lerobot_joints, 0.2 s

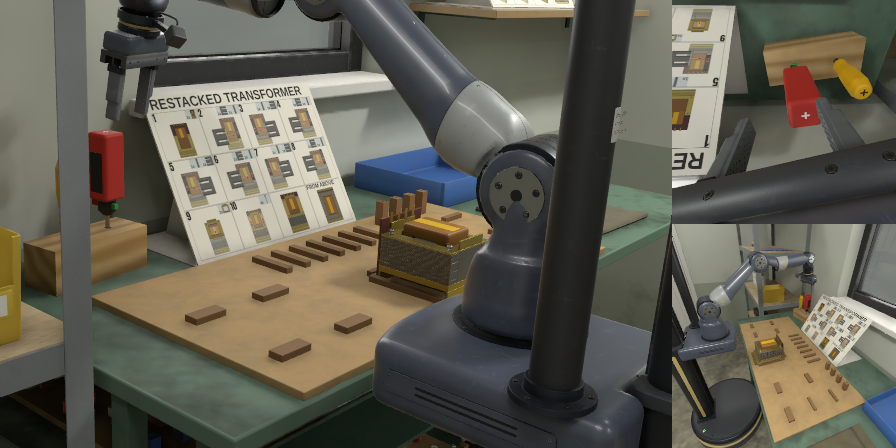R joints -6 59 25 2 87 -11, 728 79 1143, 17 5 -99, -30 96 0, 64. Torso joints 585. Base. Camera -396 935 1375, 60 -75 -28, -77 -64 6
{"j1.pos": -5.9, "j2.pos": 58.6, "j3.pos": 25.0, "j4.pos": 2.0, "j5.pos": 86.6, "j6.pos": -11.3, "grip.pos": 58, "t1.pos": 585.4, "forward.pos": 0.0, "left.pos": 0.0, "turn_left.pos": 0.0}

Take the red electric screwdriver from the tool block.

{"j1.pos": -5.8, "j2.pos": 58.5, "j3.pos": 25.1, "j4.pos": 2.1, "j5.pos": 86.5, "j6.pos": -11.4, "grip.pos": 58, "t1.pos": 585.4, "forward.pos": 3.8, "left.pos": 25.2, "turn_left.pos": 0.1}
